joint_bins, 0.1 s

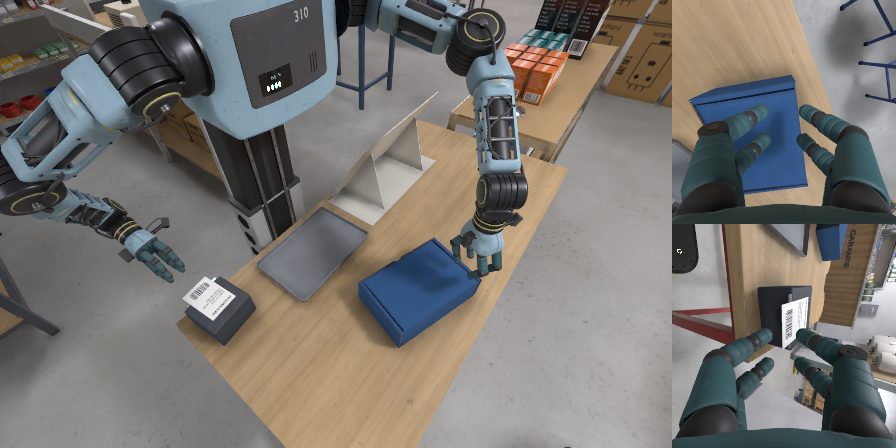R joints -48 55 -77 72 73 92 -22, -42 -354 910, 85 15 -50, 49 8 87, 24, tips 19 -20 131, 19 20 131, -19 20 131, -19 -19 131. L joints 78 19 -116 67 90 -57 -155, 521 113 944, 2 -1 -100, 90 -43 3, 30, tips 19 23 131, 19 -23 131, -19 -23 131, -19 23 131. Torso joints 902. Base. Camera 598 -384 1566, -48 47 -74, 74 67 -6

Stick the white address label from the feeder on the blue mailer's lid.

132 128 130 129 129 122 128 52 128 129 128 128 127 128 128 128 128 128 129 128 128 128 128 128 128 128 128 69 128 128 128 128 128 128 128 128 128 128 128 128 128 128 128 128
